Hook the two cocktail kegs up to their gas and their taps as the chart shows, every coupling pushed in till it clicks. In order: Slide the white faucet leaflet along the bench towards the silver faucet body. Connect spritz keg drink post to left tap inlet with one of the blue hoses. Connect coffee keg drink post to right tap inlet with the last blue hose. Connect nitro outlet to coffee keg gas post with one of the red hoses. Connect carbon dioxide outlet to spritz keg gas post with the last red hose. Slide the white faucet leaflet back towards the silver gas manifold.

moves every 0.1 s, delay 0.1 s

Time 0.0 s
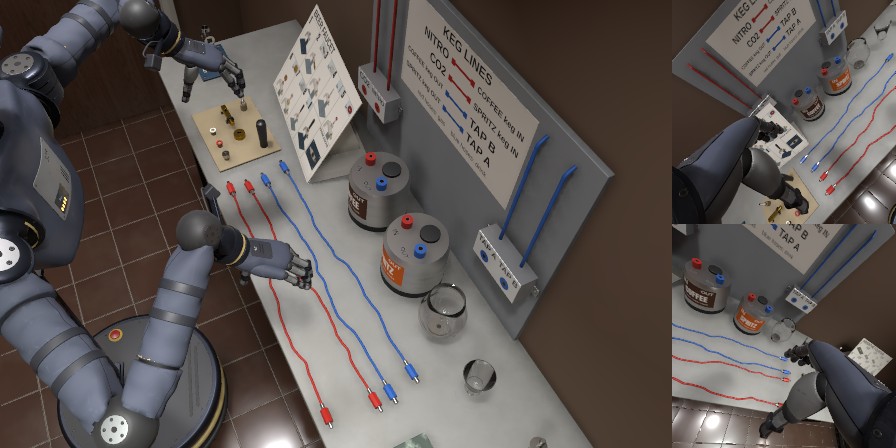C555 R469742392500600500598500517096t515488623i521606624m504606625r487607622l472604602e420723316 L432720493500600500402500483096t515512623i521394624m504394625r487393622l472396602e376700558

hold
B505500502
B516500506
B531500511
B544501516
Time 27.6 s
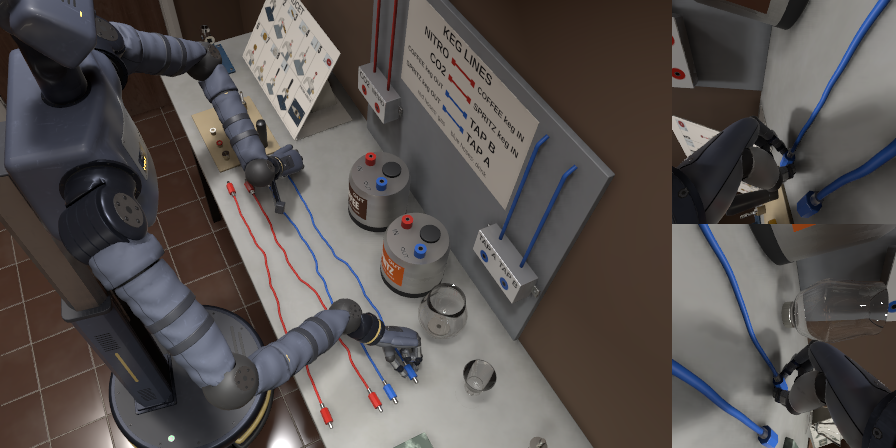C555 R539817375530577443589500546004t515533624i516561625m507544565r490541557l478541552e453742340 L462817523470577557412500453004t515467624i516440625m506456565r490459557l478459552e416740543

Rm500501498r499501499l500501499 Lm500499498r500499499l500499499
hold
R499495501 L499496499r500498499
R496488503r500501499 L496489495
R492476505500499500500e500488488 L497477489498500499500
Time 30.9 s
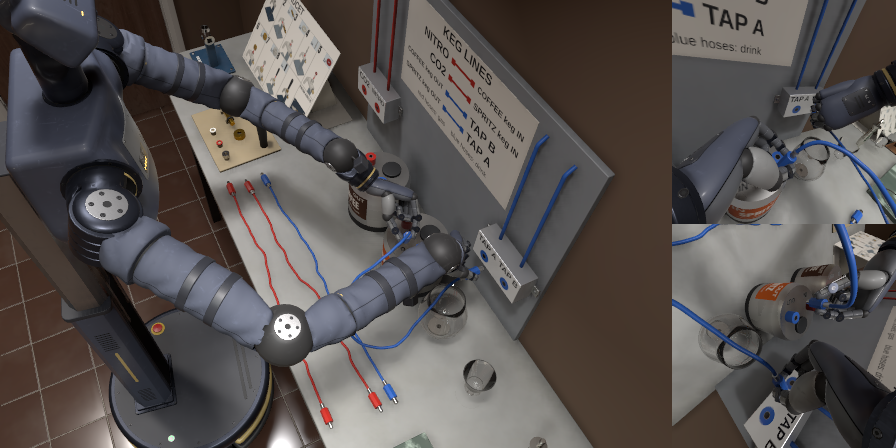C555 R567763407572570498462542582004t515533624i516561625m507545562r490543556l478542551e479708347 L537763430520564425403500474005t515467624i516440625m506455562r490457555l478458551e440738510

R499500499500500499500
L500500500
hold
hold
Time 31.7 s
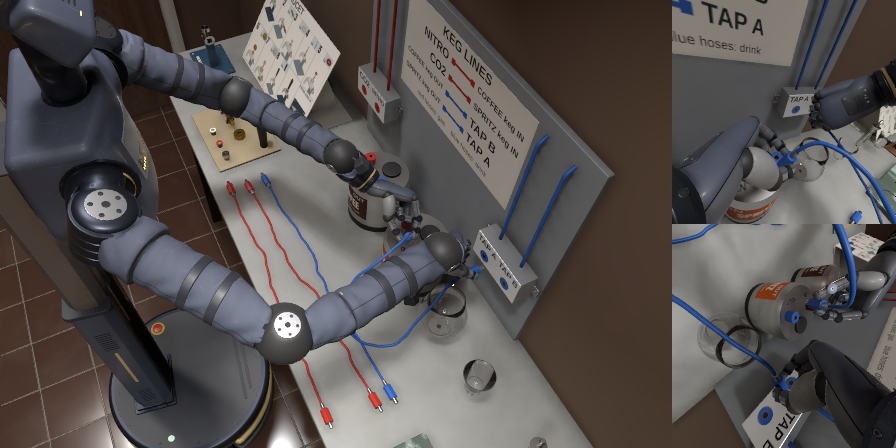C555 R567763407572569498462542582004t515533624i516561625m507545562r490543556l478542551e478708347 L537764430520564426403500474005t515467624i516440625m506455562r490457555l478458551e440738510

hold
L500500500
hold
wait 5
L499491499
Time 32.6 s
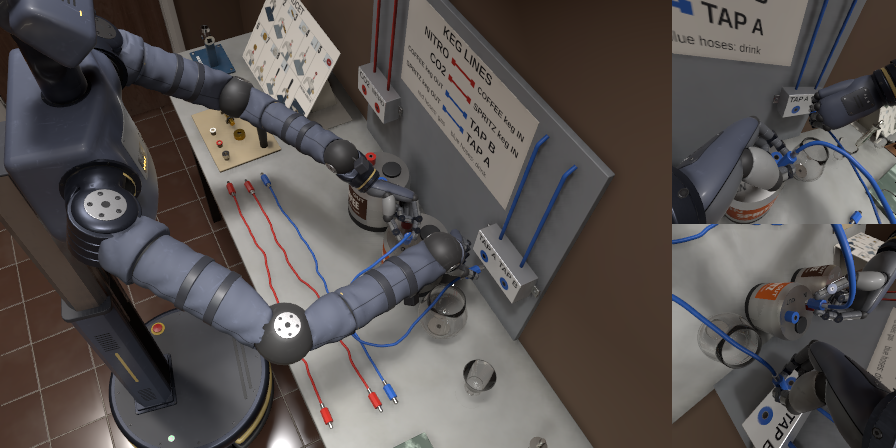C555 R567763406572569498462542582004t515533624i516561625m507545562r490543556l478542551e478708347 L537764430520564426403500474005t515467624i516440625m506455562r490457555l478458551e440738510

L499479499
L499465499e508487506
L499454498e511482507
L499447497t506474489i504523490e512479505
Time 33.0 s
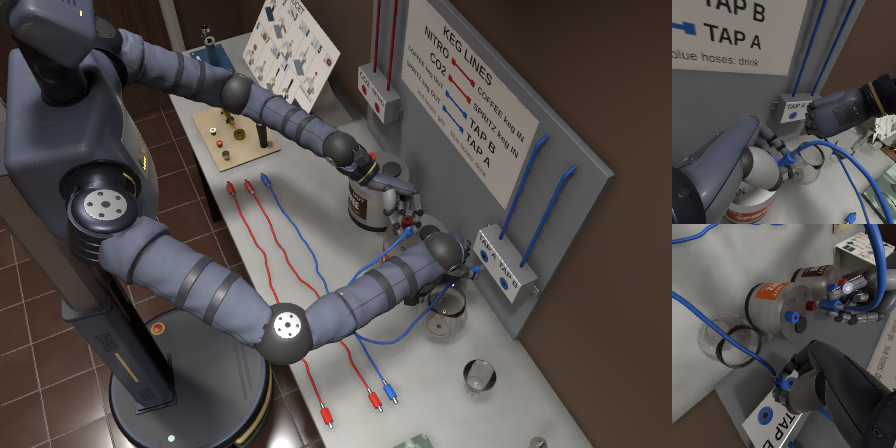C555 R567763406572569498462542582004t515533624i516561625m507545562r490543556l478542551e478709347 L536753429520564426403501474005t515467624i516440625m506455562r490457555l478458551e443733512

L499446497500500500500e513477502
L500446497e513475501
L501447498e514474498
L501447499e513472499
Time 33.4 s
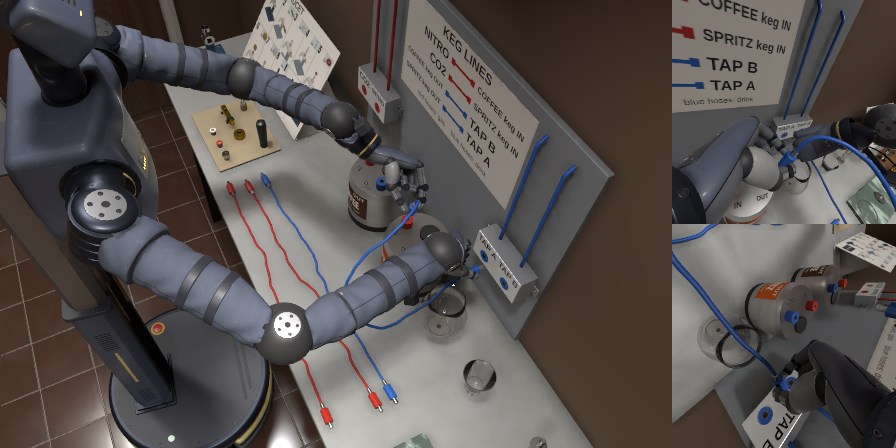C555 R567763406572569498462542582004t515533624i516561625m507545562r490543556l478542551e478708347 L536729428521564426404501474005t517467624i516440625m506455562r490457555l478458551e449723512

L502447499t503475490i504524490e513470497
L503446499e512469495
L504446499e511468493
L506447500i500525489e510466492
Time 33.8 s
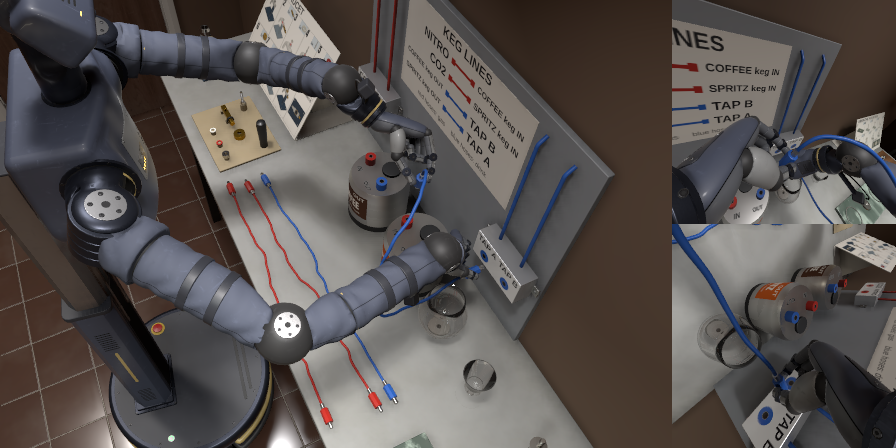C555 R567763407572569498462542582004t515533624i516561625m507545562r490543556l478542551e478709347 L538706428520564426403501474004t516466624i520439626m506455562r490457555l478458551e454709510

L508448501e509459494
L511449503e506454497
L513453504499498499500t507476491e504452499
L512467505496492498500e501470499
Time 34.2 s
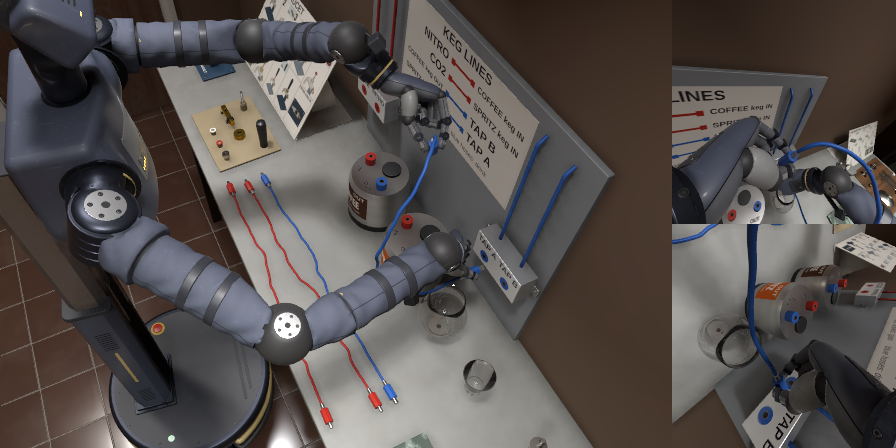C555 R567763406572569498462542582004t515533624i516561625m507545562r490543556l478542551e478708347 L542683428521564426404501474004t515466624i519439626m506455562r490457555l478458551e457690508

L509483505494486497500e500490500
L506496504492483497500e500502501
Re501497500 L505500503492483496500e500501502
L505506502492484496500t506475490e500500502
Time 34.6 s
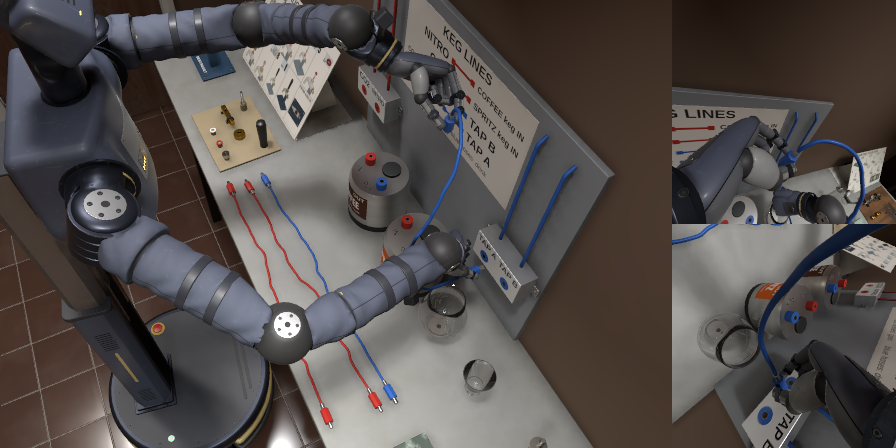C555 R567763407572569498462542582004t515533624i516561625m507545562r490543556l478542551e478708347 L546677430538555426411501454005t516467624i519439626m506455562r490457555l478458551e457687509

L504509502492484496500e501504499
L503515502492483497500e501506497
Re500500500 L502519501492484497500e501504496
L502529501493485497500e500504498
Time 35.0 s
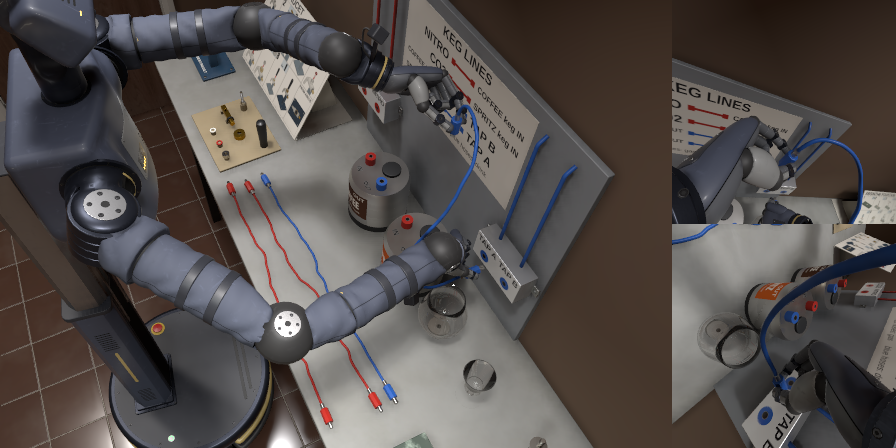C555 R567763407572569498462542582004t515533624i516561625m507545562r490543556l478542551e478708347 L549681431559544433425499434005t517467624i519439626m506455562r490457555l478458551e457689508

L502539502494487498500e500508498
L501546502497493499500e499517501
L499551501e498524503
Rt504524490 L497554501e497528503
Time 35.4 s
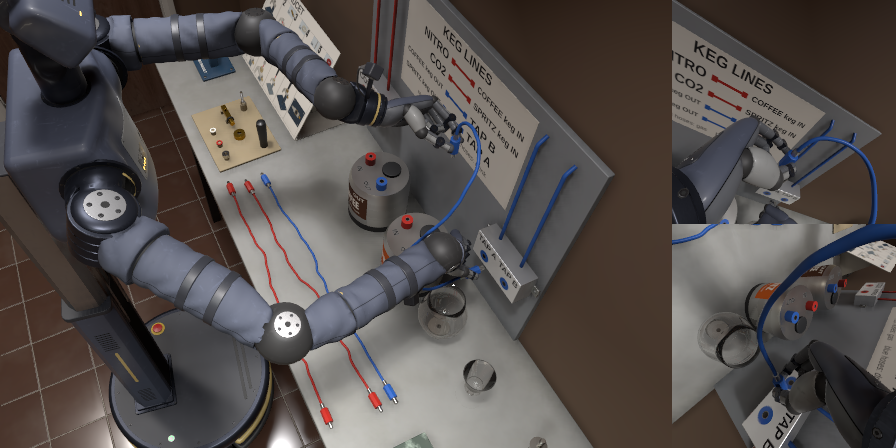C555 R567763406572569498462542582004t515533624i516561625m507545562r490543556l478542551e478708347 L550699432570538439435497424005t518467624i519439626m506455562r490457555l478458551e457696508

L495553500e496529502
L493552499e493537500
L491552498e490543498
L489552497t506475490e488544495
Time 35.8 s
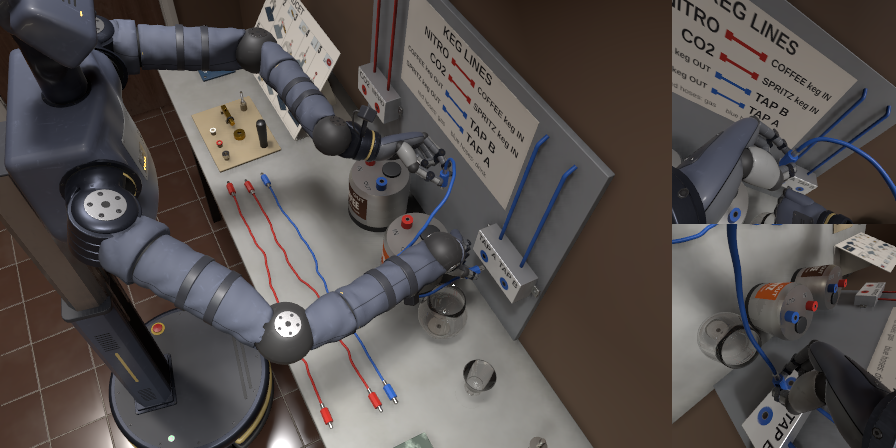C555 R567763407572569498462542582004t516534624i516561625m507545562r490543556l478542551e478708347 L548722432569539439435497424005t518467624i519439626m506455562r490457555l478458551e454711508

L488552496e485544494
L487551496e481546491
L486550496499499500500e480542491
L485549495e480535491
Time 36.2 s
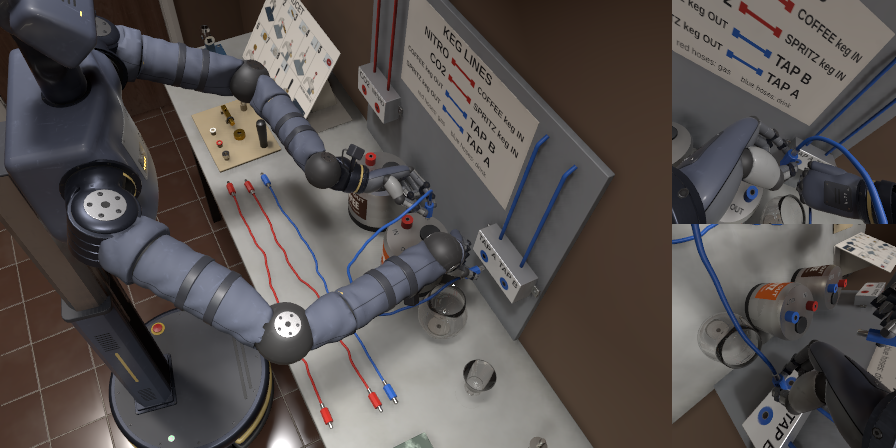C555 R567763406572569498462542582004t516534624i516561625m507545562r490543556l478542551e478708347 L542745430569539439435497424005t520467624i519439626m506455562r490457555l478458551e447730505

L485547494e482528492
L487537495e488518494
L491525497
L496511499
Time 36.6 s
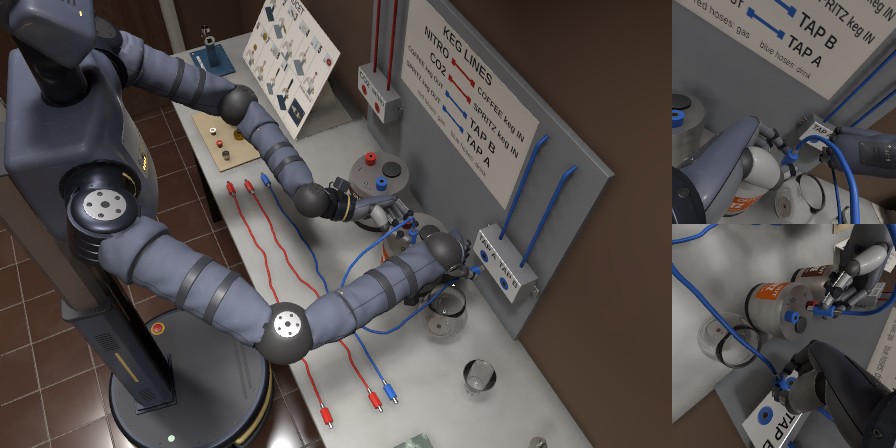C555 R567763406572569498462542582004t516534624i516561625m507545562r490543556l478542551e478708347 L537763428570538439436496423005t520467624i519439626m506455562r490457555l478458551e441739502

L499503500
hold
Lt502475490
hold
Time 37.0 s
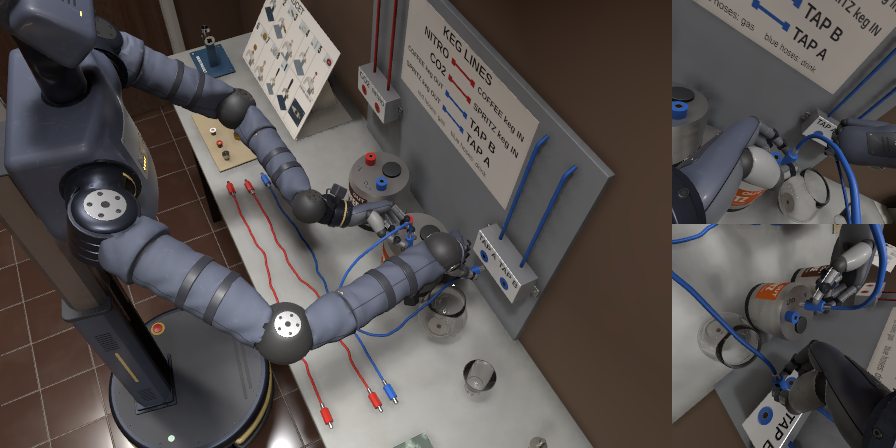C555 R567763407572569498462542582004t516534624i516561625m507545562r490543556l478542551e478708347 L536765428570538439436496423005t520467624i519439626m506455562r490457555l478458551e441740502

hold
hold
hold
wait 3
Rt502524491i504476489
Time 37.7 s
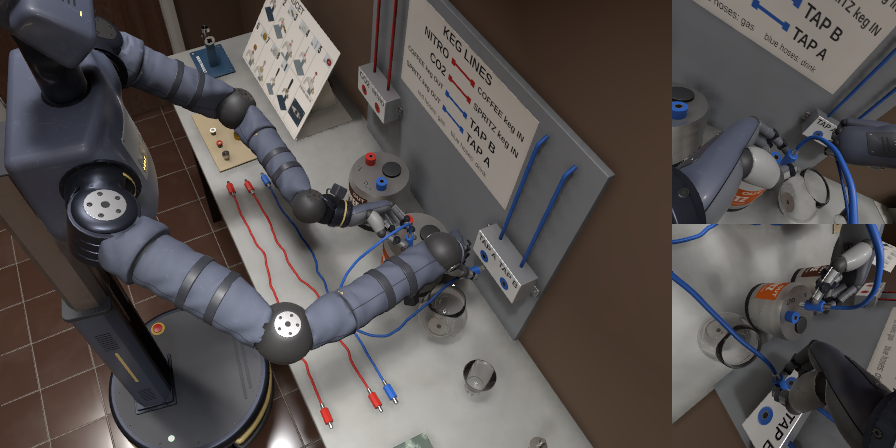C555 R567763406572569498462542582004t516534624i516561625m507545562r490543556l478542551e478708347 L536764428570538439436496423005t519467624i519439626m506455562r490457555l478458551e441740502

hold
hold
hold
Rt506524490i498476489
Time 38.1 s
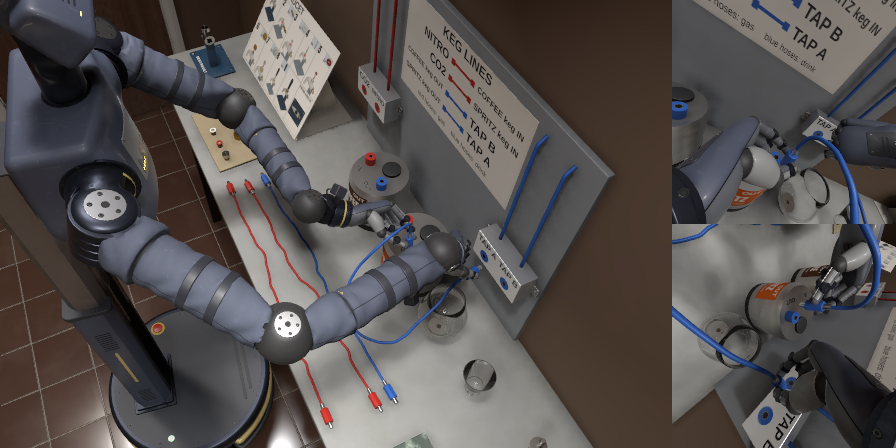C555 R567763406572569498462542582004t513534624i522560625m507545562r490543556l478542551e478708347 L536764428570538439436496423005t519467624i519439626m506455562r490457555l478458551e441740502

Rt508524490
hold
Rt510525490
hold
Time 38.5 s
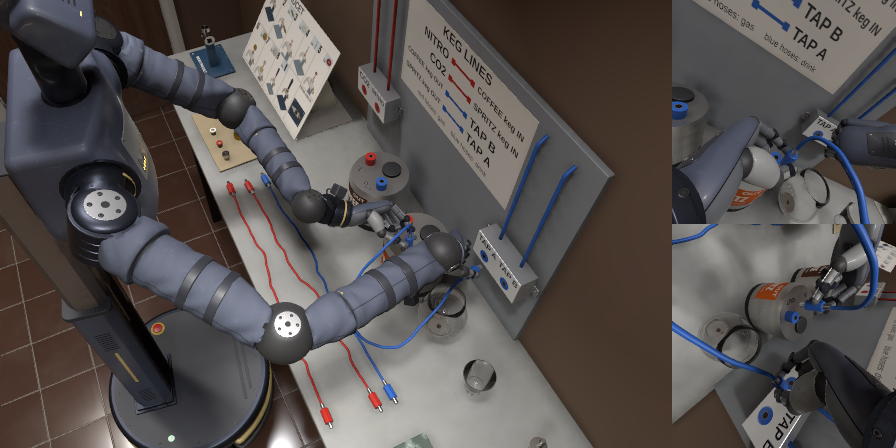C555 R567763406572569498462542582004t513534624i520560625m507545562r490543556l478542551e478708347 L536764428570538439436496423005t519467624i519439626m506455562r490457555l478458551e441740502

hold
hold
hold
hold
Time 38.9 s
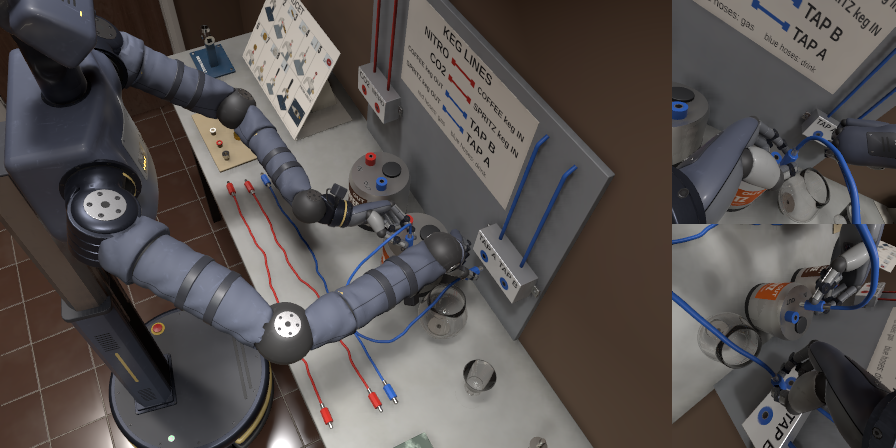C555 R567763406572569498462542582005t518533624i520560625m507545562r490543556l478542551e478708347 L536764428570538439436496423005t519467624i519439626m506455562r490457555l478458551e441740502

hold
hold
hold
hold
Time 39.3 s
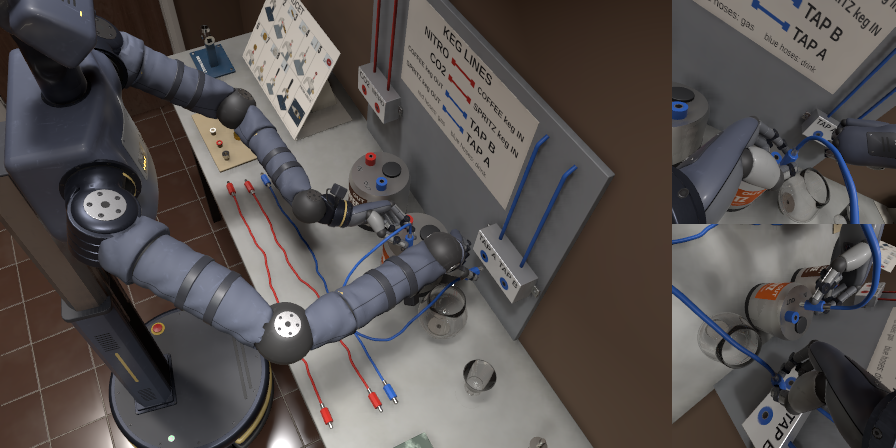C555 R567763406572569498462542582005t518533624i520560625m507545562r490543556l478542551e478708347 L536764428570538439436496423005t519467624i519439626m506455562r490457555l478458551e441740502

hold
hold
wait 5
Rt505526490 L504501502502500500500
L509502504504500500500
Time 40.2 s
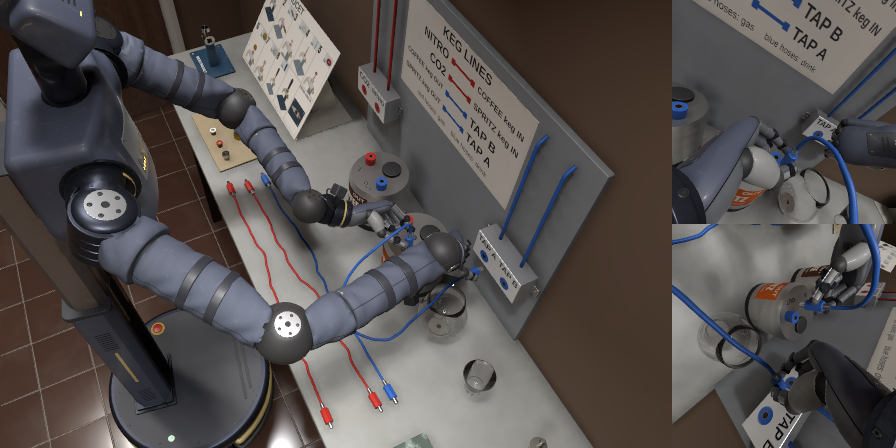C555 R567763406572569498462542582005t518533624i520560625m507545562r490543556l478542551e478708347 L536765428570538440436496423005t519467624i519439626m506455562r490457555l478458551e441739501

L515504507507500500500
L519506509509500501500
L514507506506500501500
L506508503503500500500
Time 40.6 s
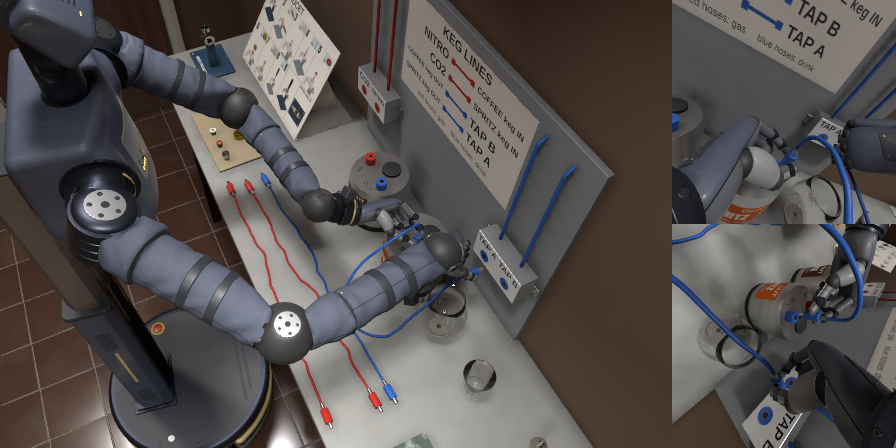C555 R567763406572569498462542582005t519533624i520560625m507545562r490543556l478542551e478708347 L543767431569545444436504424005t519467624i519439626m506455562r490457555l478458551e443737499

L501508501t502476490
L500507501
L500505500e501499499
L500503500e501498500
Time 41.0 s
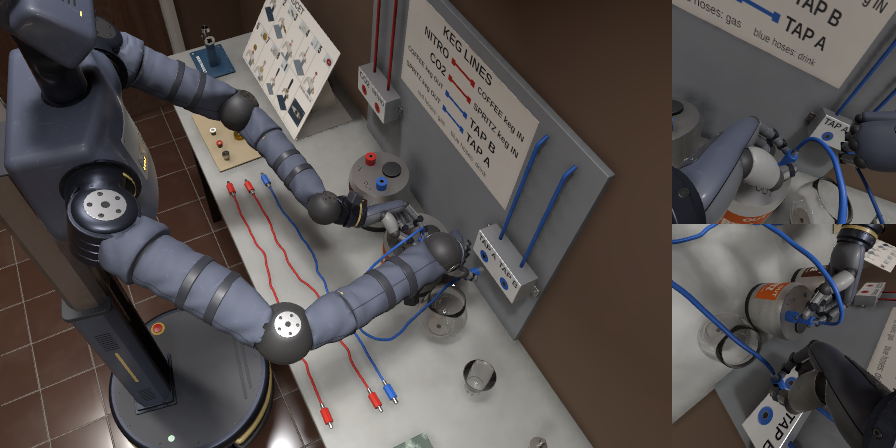C555 R567763406572569498462542582005t519533624i520560625m507545562r490543556l478542551e478708347 L544770432569546445436505424005t519467624i519439626m506455562r490457555l478458551e443737498

L500502500
hold
hold
hold
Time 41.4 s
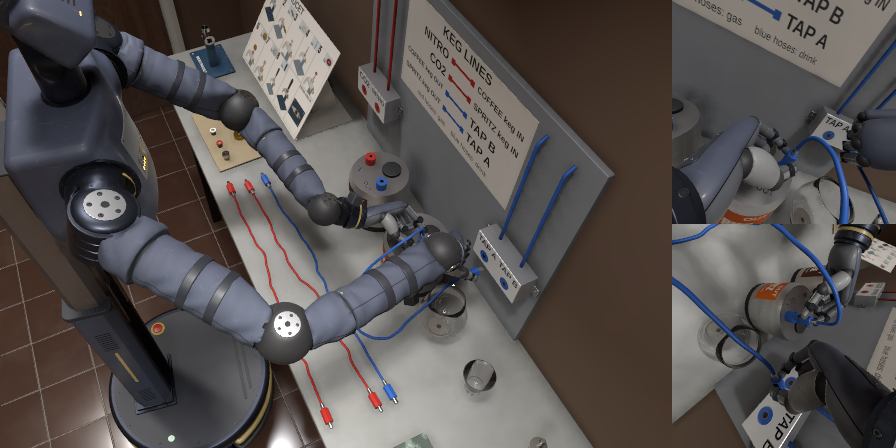C555 R567763406572569498462542582005t519533624i520560625m507545562r490543556l478542551e478708347 L544771431570546445436505424005t519467624i519439626m506455562r490457555l478458551e443737498

hold
hold
Lt503466484i504535481m500500501
L499503500499500501500t504463481i505538478
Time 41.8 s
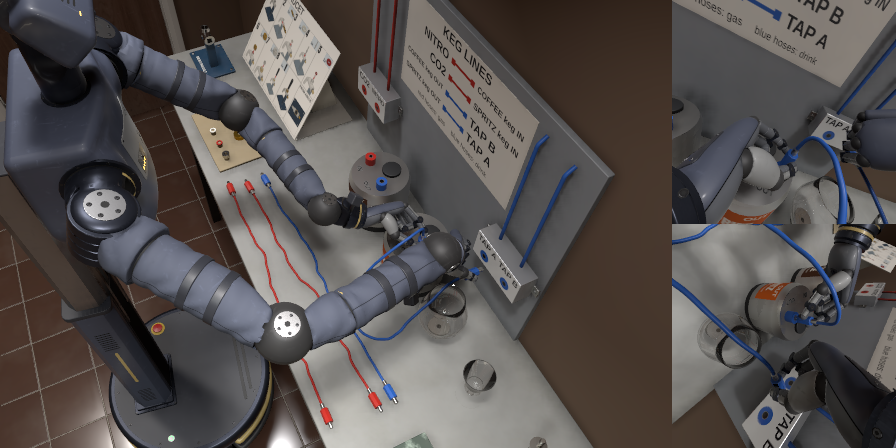C555 R567763406572569498462542582005t519533624i520560625m507545562r490543556l478542551e478708347 L544771431570546445436505424004t519467624i519439626m506455562r490457555l478458551e443737498

L499506500499500502500t504462480i506539477
L499509498t504462480
L498511497499500502500
L498513497500500503500
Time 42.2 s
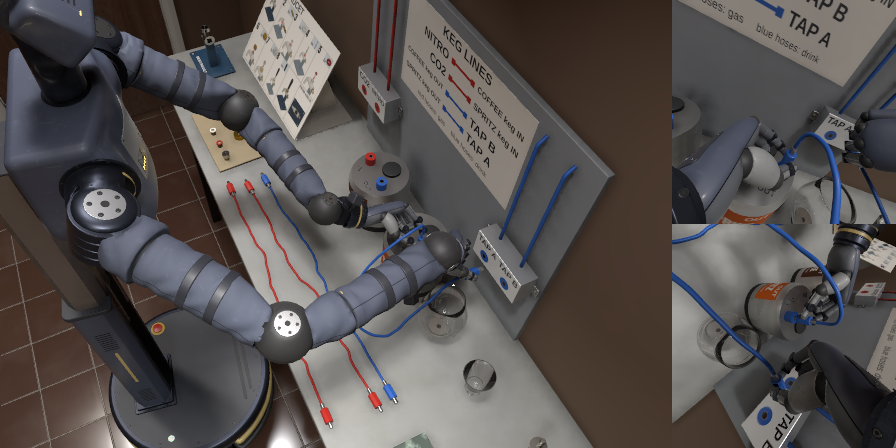C555 R567762407572569498462543582005t519533624i520560625m507545562r490543556l478542551e479708347 L544772432569546444436504423003t520465624i516439625m506455563r490457555l478458551e443737497

L498515497
L498517497t500463480m500500499
L499516497
L499516497
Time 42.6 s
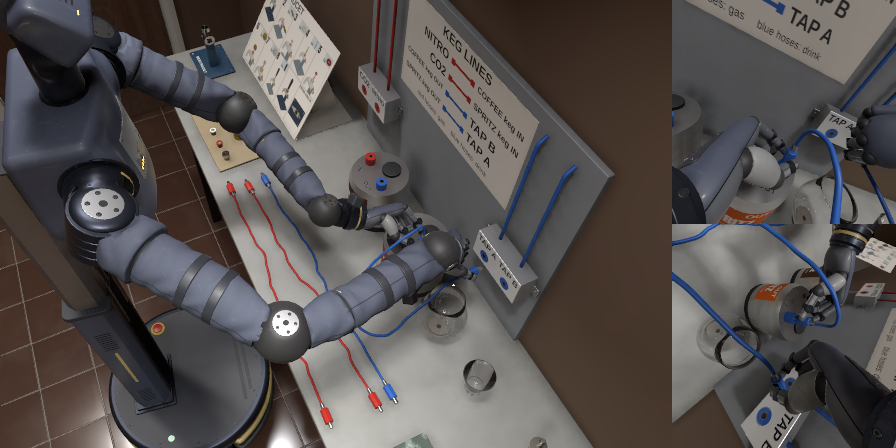C555 R566762407573569498462543582005t520533624i520560625m507545562r490543556l478542551e479708347 L544773432569546444436504423002t523463623i516437626m506455563r490457555l478458551e442738496

hold
hold
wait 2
L499515497
L499515495
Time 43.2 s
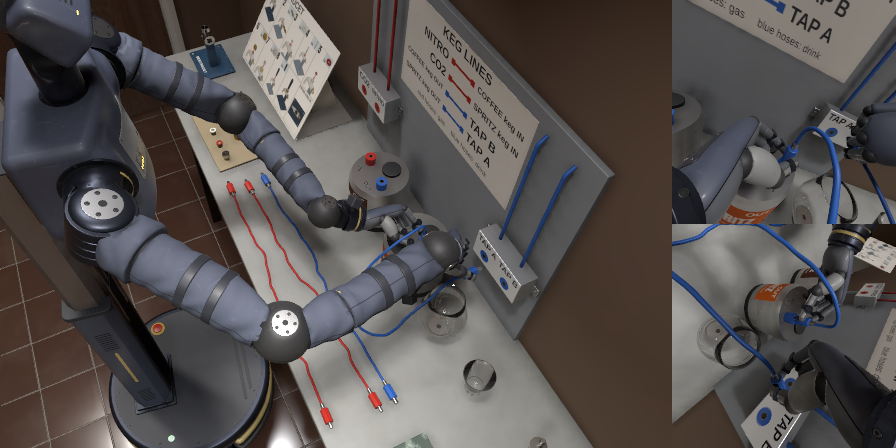C555 R566762407573569498462543582005t520533624i520560625m507545562r490543556l478542551e478708347 L544773431569546444436504423001t524461622i516436626m506455562r490457555l478458551e442738496

L498515494
L498515493
L498514492
L498514492t496470483
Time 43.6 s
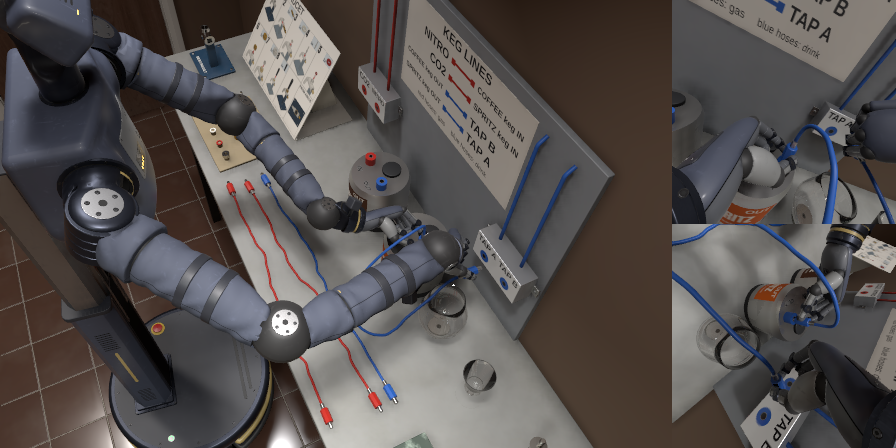C555 R566762407573569498462543582005t520533624i520560625m507545562r490543556l478542551e479708347 L543774431570546445436505423000t525458621i515433626m506455562r490457555l478458551e442738495

hold
hold
L499513493
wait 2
L499513494
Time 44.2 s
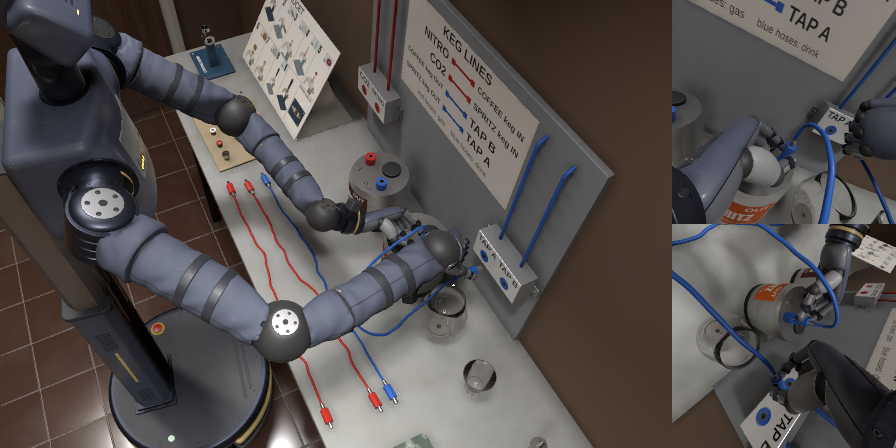C555 R566762407573569498462543582005t520533624i520560625m507545562r490543556l478542551e479708347 L543774430570546445437505423000t525456621i515431626m506455562r490457555l478458551e442739494

L499513493
L498514492
L497514491
L497513490
L497513489
L497513488
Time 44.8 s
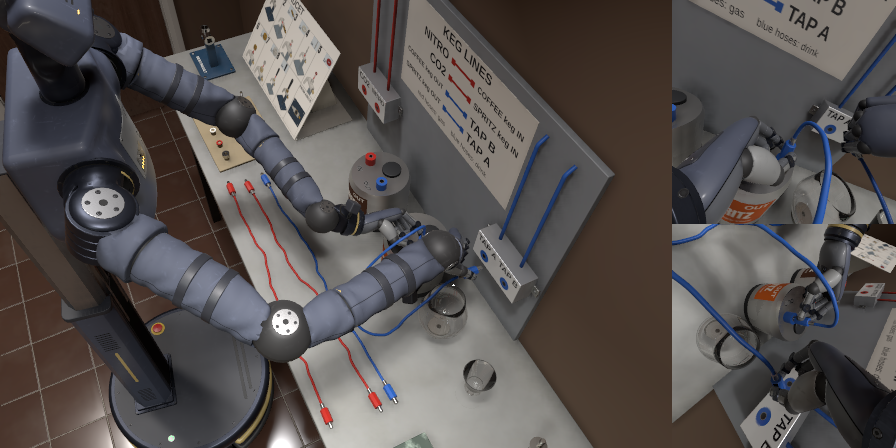C555 R566762407573569498462543582005t520533624i520560625m507545562r490543556l478542551e479708347 L543774429570546446437505423000t525453619i515428626m506455562r490457555l478458551e442739493

Lt496477486i510551475
L497512490
hold
hold
hold
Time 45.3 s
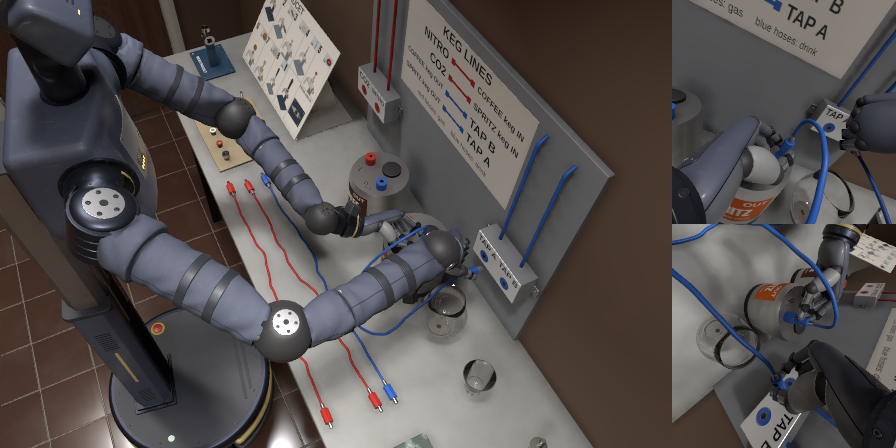C555 R567762407572569498462543582005t520533624i520560625m507545562r490543556l478542551e479708347 L543774428570546446437505423000t525450618i514425626m506455562r490457555l478458551e442739493

L496512490
L495512489
L494512489e500500497
L494512488t496482489e500500497
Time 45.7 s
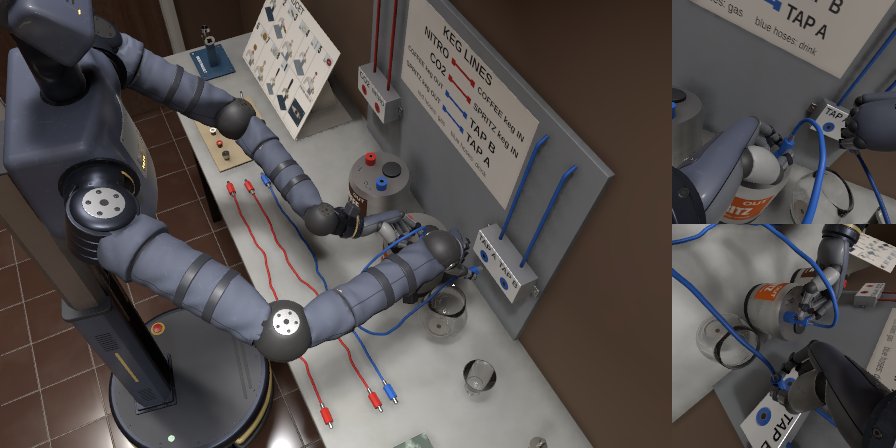C555 R567762407572569498462543582005t520533624i520560625m507545562r490543556l478542551e479708347 L542775428570546446437505423000t524448617i514422626m506455562r490457555l478458551e442739493

L494511488e498502496
L493511488
L493511489
hold
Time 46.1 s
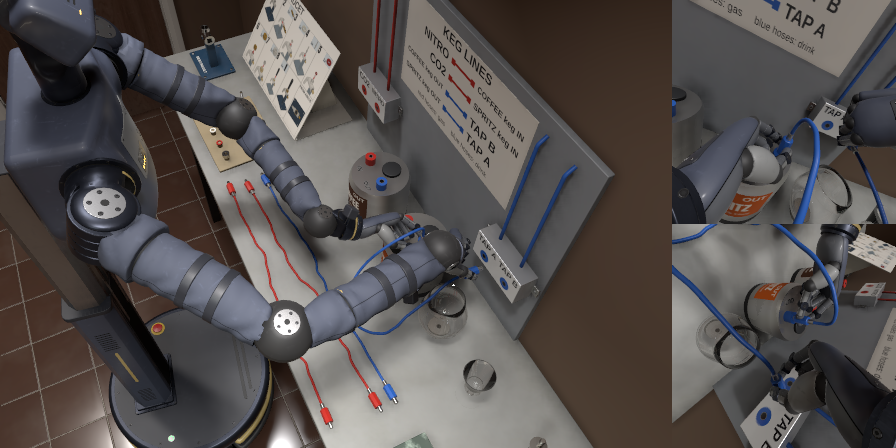C555 R567762407572569498462543582005t520533624i520560625m507545562r490543556l478542551e479708347 L542775427570547446437505423000t522446616i515420626m506455562r490457555l478458551e442739492

hold
hold
Lt498486491
hold
hold
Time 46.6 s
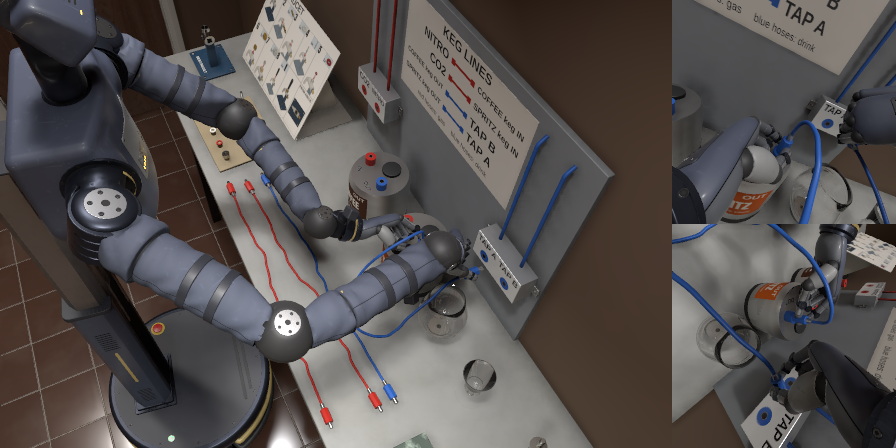C555 R567763407572569498462543582005t520533624i520560625m507545562r490543556l478542551e479708347 L542776427570547446436505423000t521445616i515420626m506455562r490457555l478458551e442739492

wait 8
L498504498
L501501505498502502500t499491495i506546487
L504498510498501501500t500496498i502516499
R500500501i500477490 L506497513t501498499i501496500
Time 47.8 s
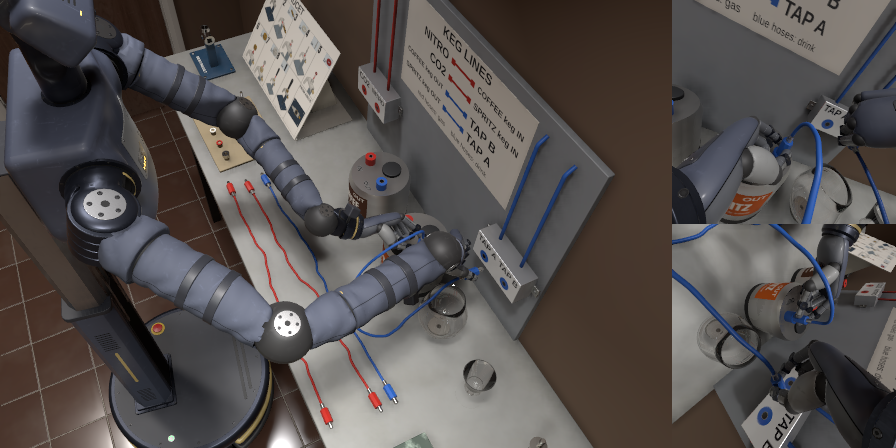C555 R567763406572569498462542582005t520533624i520560625m507545562r490543556l478542551e478708347 L542775428568547444435504424000t520451618i514424627m506455562r490457555l478458551e442738495

R500501505 L505497511t501496497i501492499
R501503511500499500500 L504498510499499500500
R502507519500498499500i496475488 Li500497500
R503508523500498499500 L503500507t502491495i500502500
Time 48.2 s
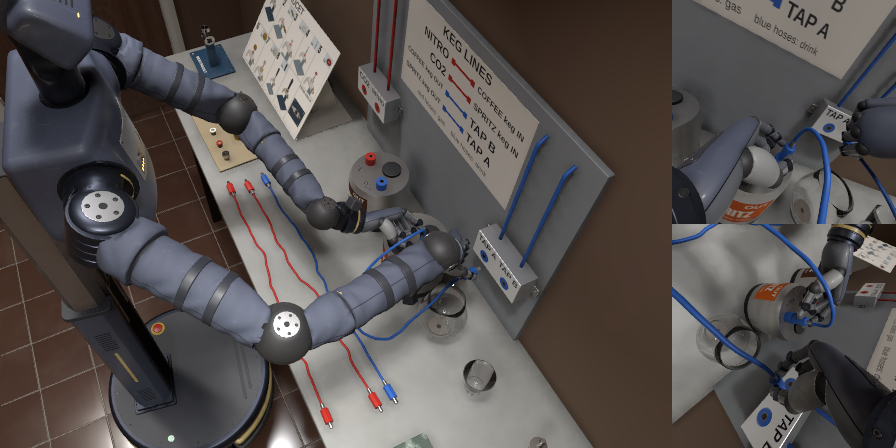C555 R567763409573569499461542582004t518533624i525560626m507545562r490543556l478542551e479709349 L543774430568546443435503424005t520457620i515418626m506455562r490457555l478458551e442738497

R505506518 L499499509t502489494i500505500
R507502511t505525490i501477490 L495497513t502486493i500506500
R507500506500500499500 L488494517t502485493i500507500
R506500503 L484492518t502487494e489510523
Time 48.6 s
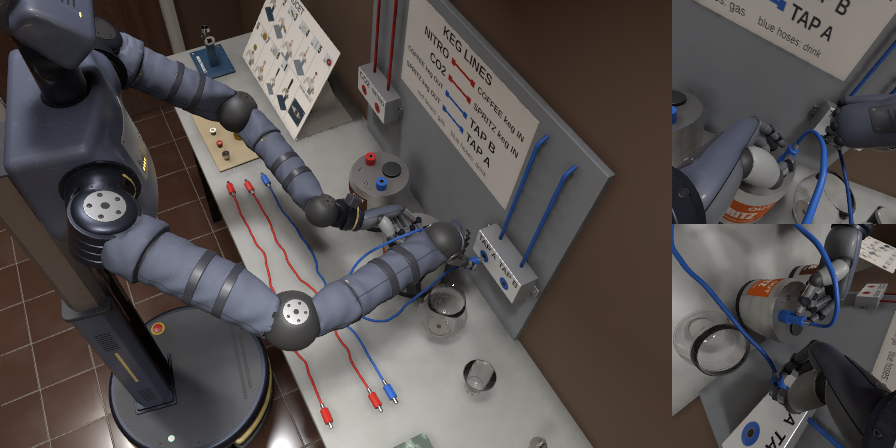C555 R569765416573568500461543581005t522533624i519560625m507545562r490543556l478542551e482710355 L541773433568546443435503424000t521451617i515423626m506455562r490457555l478458551e441739502

R504501502t501525490i500476489 L489494511t499506503m500501503r500501502l500501501e490510514
R502500501 Lt495525509m500501506r500504504l501502505
R502499500501500500500 Lt494529510i500501500r500501505l500501504
Rt500525490i504478491 Lt495523506m500500506r500501503l501502504
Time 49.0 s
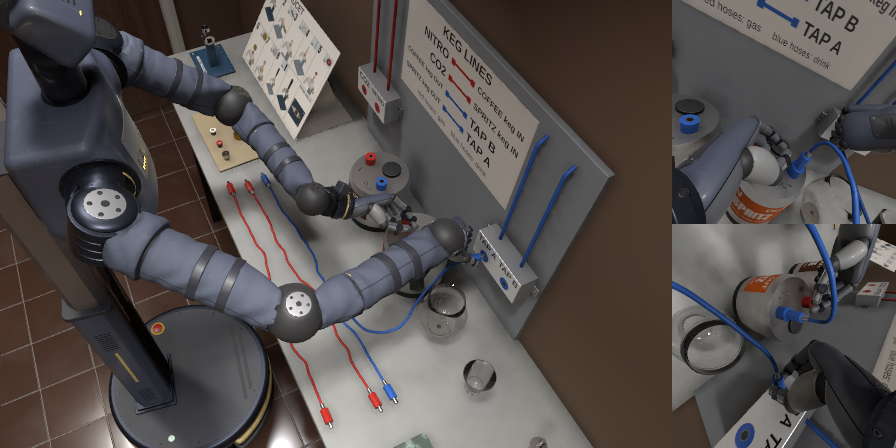C555 R570766417573568500460543581004t522533624i515560625m507545562r490543556l478542551e482710357 L537771437569546444435503424002t519459620i515427626m506456567r490459559l478460554e438742506

Lt497513502m500500506r500499504l501501504
R503499499 Lt498507501i500500499m500500505r500500504l501501504
Rt499524490 Lm500500502
Lm500500502r500500502
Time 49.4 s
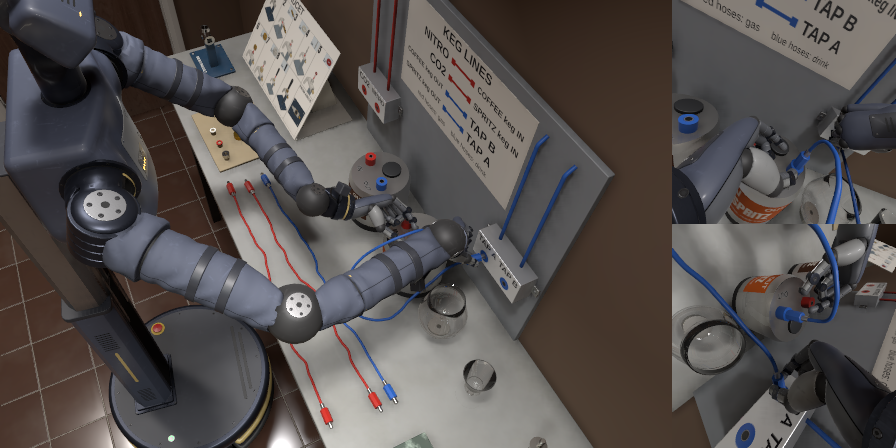C555 R570766417573568501460542581004t521534624i515561625m507545562r490543556l478542551e482710357 L537771437569546444435503424020t515477624i515428625m507456573r490459564l479461558e438742506

Rt499531485i506469485 Lt500501500l500500501
Rt501537481i508464480 Lr500501501
R504499499t500537480i508463479 Lr500501501
R505498498500500498500
